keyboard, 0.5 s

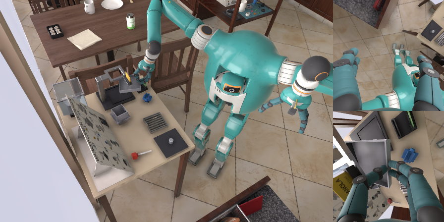R -110 1001 1022, -35 93 -7, 93 35 13, 1, tips 0 -10 146, 12 8 146, -12 8 146. L 440 685 528, 0 100 0, -84 0 53, 126, tips 0 75 145, 12 -74 147, -12 -74 147. Base. Camera 1167, 3 78 62, 100 -4 0

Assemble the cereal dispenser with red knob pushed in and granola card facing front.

R> a40 f78 w70 q17 j3 x1
